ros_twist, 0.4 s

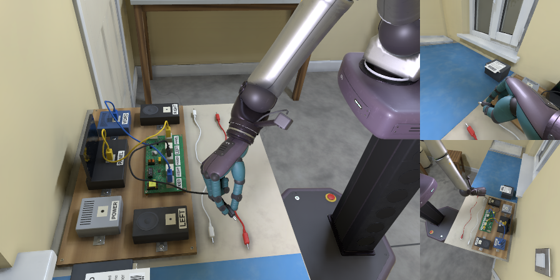R 473 302 117, -15 46 -88, 87 48 11, 0, tips 16 36 124, 16 58 125, 6 44 66, -10 40 59, -21 40 53. Base. Camera 545 690 656, -5 -74 -68, -100 4 3

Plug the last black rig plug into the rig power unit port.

twist: {linear: {x: 0.129, y: -0.034, z: 0.174}, angular: {x: -0.43, y: -0.74, z: 0.53}}
gripper: {position: 0.000}
thumb: {thumb_x: -0.001, thumb_y: -0.007, thumb_z: 0.004}
index: {index_x: -0.003, index_y: 0.010, index_z: 0.004}
middle: {middle_x: 0.000, middle_y: 0.003, middle_z: -0.005}
ring: {ring_x: 0.000, ring_y: 0.003, ring_z: -0.005}
little: {little_x: -0.001, little_y: 0.001, little_z: -0.002}
cmd_vel: {linear: {x: 0.000, y: 0.000}, angular: {z: 0.000}}
